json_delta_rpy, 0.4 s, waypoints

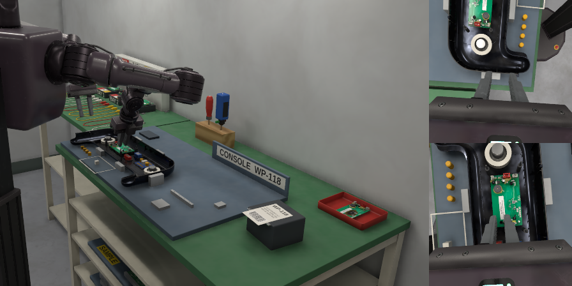R 419 -157 66, 25 34 -91, 81 -59 0, 13. L 509 53 131, -20 -28 -94, -81 59 0, 30. Base. Camera -1024 -943 664, 90 26 -34, 29 -95 4

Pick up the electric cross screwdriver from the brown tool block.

{"right": {"position": {"x": 0.5, "y": -0.2, "z": 5.8}, "rotation": {"roll": -0.2, "pitch": 0.1, "yaw": 0.4}, "grip": 0.48}, "left": {"position": {"x": -0.2, "y": -0.1, "z": -0.1}}, "base": {"forward": 0.2, "left": 0.2, "turn_left": 0.0}}
